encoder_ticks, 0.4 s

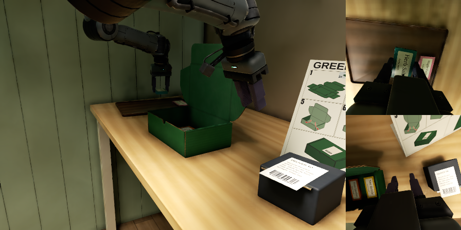R joints -13 31 -21 117 -28 -68 59, 380 -204 174, 41 2 -91, 6 -100 0, 34. L joints 10 6 23 72 29 -75 27, 433 500 87, 3 18 -98, 98 -20 0, 55. Torso joints 631. Base. Camera -70 -688 322, 42 87 -28, 90 -43 0
1902,2396,1804,3375,1727,1278,2717,34,2157,2112,2304,2863,2374,1193,2356,55,631,0,0,2048

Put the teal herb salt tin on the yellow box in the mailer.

1903,2396,1803,3375,1728,1278,2717,34,1987,2062,2240,3104,2342,1138,2259,52,631,0,0,2048
